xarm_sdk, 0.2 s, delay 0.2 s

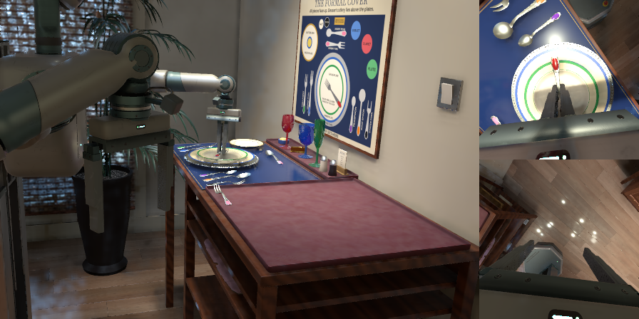R 274 -550 222, 0 0 -100, -77 -64 0, 128. L 579 541 57, -5 -11 -99, -93 37 1, 7. Base. Camera 305 -1357 532, 17 95 -26, 98 -17 4
right.set_servo_cartesian([274.4, -549.9, 222.0, -180.0, 0.0, -50.1])
right.set_gripper_position(850)
left.set_servo_cartesian([579.4, 540.9, 56.7, 179.6, -7.1, -111.5])
left.set_gripper_position(47)
base.move(0.0, 0.0, 0.0)

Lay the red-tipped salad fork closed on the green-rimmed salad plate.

right.set_servo_cartesian([274.3, -549.9, 222.0, -180.0, 0.1, -50.1])
left.set_servo_cartesian([578.5, 543.1, 45.4, 180.0, -6.9, -111.7])
left.set_gripper_position(0)
base.move(0.1, 0.1, 0.0)
